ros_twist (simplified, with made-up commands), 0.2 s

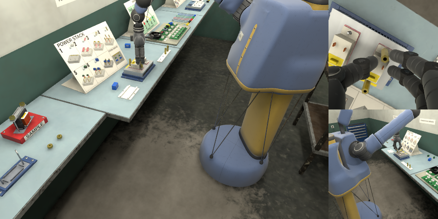R 745 -100 928, -1 0 -100, 1 100 0, 17, tips 0 -20 177, 15 19 178, -15 19 178. Base. Camera 751 1184 1579, -10 -77 -63, -99 11 3

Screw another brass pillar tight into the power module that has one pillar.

twist: {linear: {x: 0.001, y: 0.016, z: 0.003}, angular: {x: 0.01, y: 0.01, z: 1.81}}
gripper: {position: 0.017}
thumb: {thumb_x: 0.000, thumb_y: 0.000, thumb_z: 0.000}
index: {index_x: 0.000, index_y: 0.000, index_z: 0.000}
middle: {middle_x: 0.000, middle_y: 0.000, middle_z: 0.000}
cmd_vel: {linear: {x: 0.000, y: 0.000}, angular: {z: 0.00}}
